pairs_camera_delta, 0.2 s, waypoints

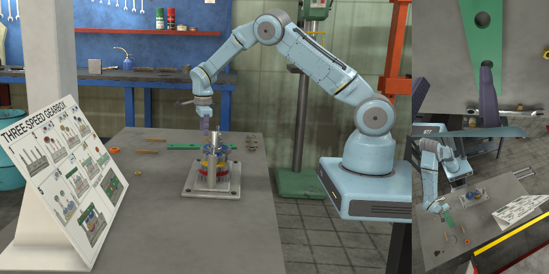R -14 -36 1521, -2 97 25, -20 -25 95, 64. Base. Camera 448, 2 -96 -26

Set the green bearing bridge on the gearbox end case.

position x=-3 y=+10 z=+33 rotation rx=+0.4 ry=+5.3 rz=+1.3 | base forward=+0 left=+0 turn_left=+0.0
